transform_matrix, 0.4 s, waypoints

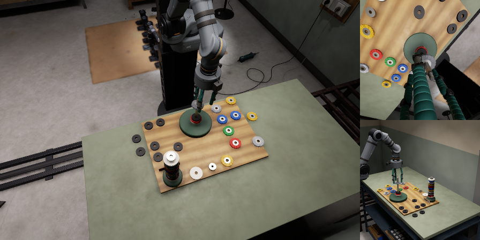R 497 -82 188, 0 -2 -100, -21 -98 2, 68. Base. Camera 1012 -372 914, -53 19 -83, 33 94 0
matrix: 0.977 -0.212 -0.002 0.497 -0.212 -0.977 -0.018 -0.082 0.002 0.018 -1.000 0.188; gripper: 0.068
base: 0.000 0.000 0.000

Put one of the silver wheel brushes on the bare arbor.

matrix: 0.977 -0.205 -0.054 0.498 -0.212 -0.937 -0.276 -0.080 0.006 0.281 -0.960 0.132; gripper: 0.064
